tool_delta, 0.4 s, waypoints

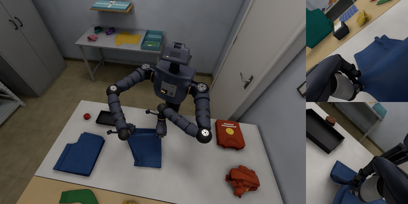R -168 975 484, 0 100 0, 7 0 100, 3, tips 14 33 125, 22 50 126, 6 52 126, -12 48 122, -28 49 110. L 56 975 471, 0 100 0, 7 0 100, 3, tips 18 -37 124, 23 -56 126, 4 -54 125, -12 -48 122, -28 -49 109. Base. Camera 1908, 1 78 63, 100 -2 0

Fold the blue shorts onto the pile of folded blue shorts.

R500499479500499499497t505539481i497480490m499490494r500499500l500500500 L500498480501500498497t502467484i496522490m501510495r500501499l500500500 B500500500
